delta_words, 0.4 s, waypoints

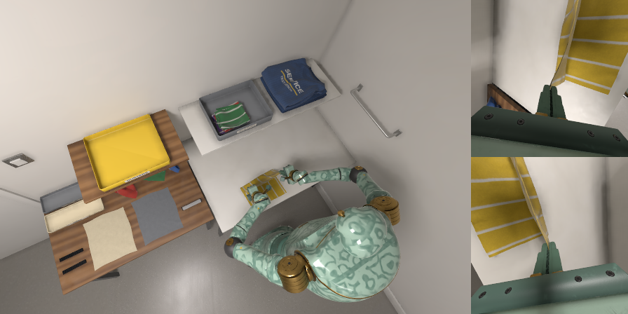R 405 1459 529, -34 83 44, -39 -55 74, 2. L 194 1449 404, -21 83 51, 40 55 -73, 2. Base. Camera 2344, 7 92 39, 100 -7 0

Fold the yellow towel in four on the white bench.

R right 20 down 20 near 30 tipaway 0 open 1 L right 20 down 30 near 30 tipaway 0 open 2 B500500500
